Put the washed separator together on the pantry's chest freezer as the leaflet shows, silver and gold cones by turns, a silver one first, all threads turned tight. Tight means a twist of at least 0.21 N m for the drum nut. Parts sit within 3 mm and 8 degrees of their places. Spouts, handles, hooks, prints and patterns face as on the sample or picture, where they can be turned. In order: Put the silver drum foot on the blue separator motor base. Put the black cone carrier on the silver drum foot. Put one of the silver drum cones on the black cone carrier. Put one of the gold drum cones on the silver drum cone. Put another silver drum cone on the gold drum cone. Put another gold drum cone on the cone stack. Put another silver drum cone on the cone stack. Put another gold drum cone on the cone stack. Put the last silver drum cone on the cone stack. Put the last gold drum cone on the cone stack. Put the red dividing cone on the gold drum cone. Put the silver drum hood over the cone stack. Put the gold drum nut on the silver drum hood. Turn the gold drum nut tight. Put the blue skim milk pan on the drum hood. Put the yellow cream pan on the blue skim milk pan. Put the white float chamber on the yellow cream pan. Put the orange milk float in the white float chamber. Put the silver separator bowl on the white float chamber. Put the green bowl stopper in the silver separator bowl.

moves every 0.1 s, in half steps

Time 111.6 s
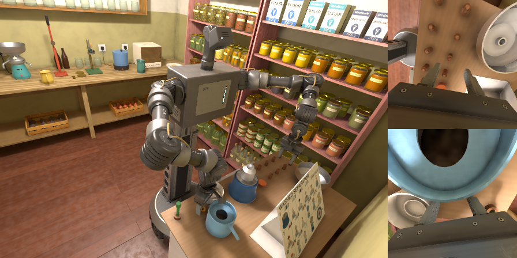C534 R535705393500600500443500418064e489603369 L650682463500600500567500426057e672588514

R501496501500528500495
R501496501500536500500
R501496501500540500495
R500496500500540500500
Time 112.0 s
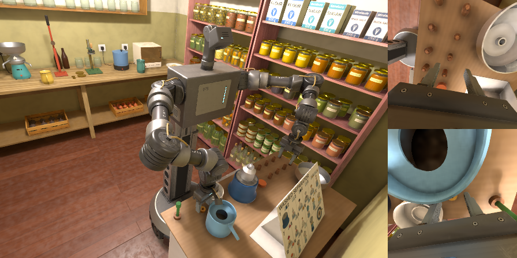C534 R535704393500600500424500435054e488604368 L650682463500600500567500426057e672588514

R501496499500538500495
R501496501500532500500
R501498501500520500495
hold
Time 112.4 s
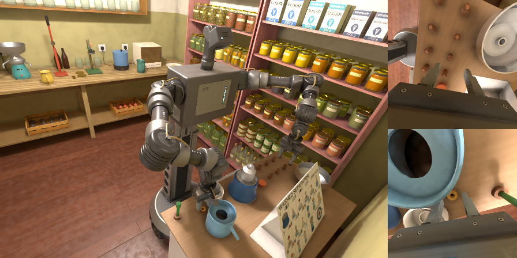C534 R535703393500600500413500451044e488604368 L650682463500600500567500426057e672588514

R500500500500502500495
hold
R500500500500500500496
R500506500
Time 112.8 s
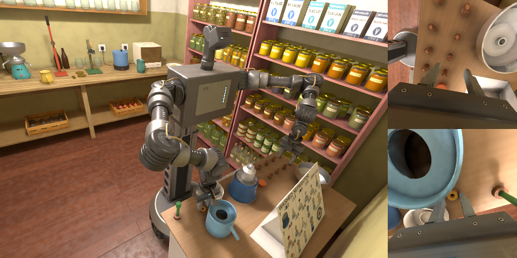C534 R535703393500600500413500451035e488604368 L650682463500600500567500426057e672588514

R500516500
R499526501
R500528500e511514503
R499522501500500500495e507510502
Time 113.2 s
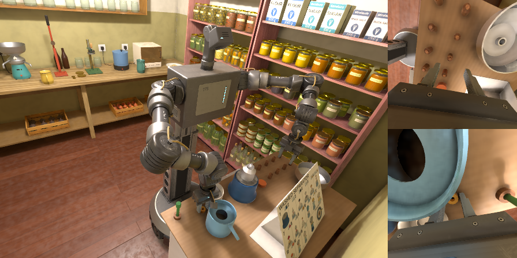C534 R535708393500600500413500451030e489607369 L650682463500600500567500426057e672588514

R499510499
R497502500500500500495
hold
R500500500500500500495
hold
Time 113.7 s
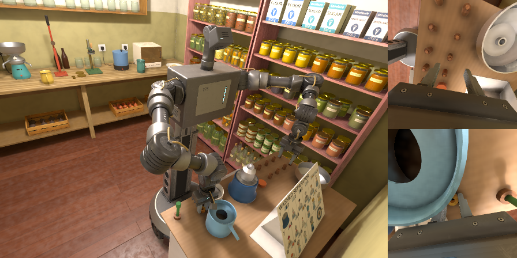C534 R535709393500600500413500451027e489608369 L650682463500600500567500426057e672588514

R501490501
R501476501
R501450501500484500500
R503422503500456500500
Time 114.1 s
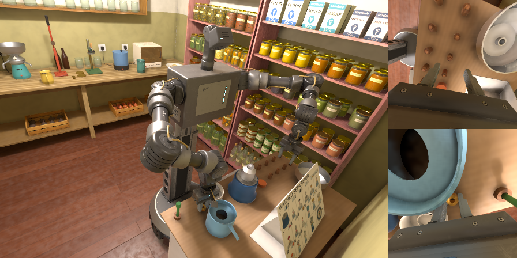C534 R535704393500600500415500448027e489604369 L650682463500600500567500426057e672588514

R510404505500432500500
R515402511501418501500
R523410514501410501500e519422509
R526420517499408501500
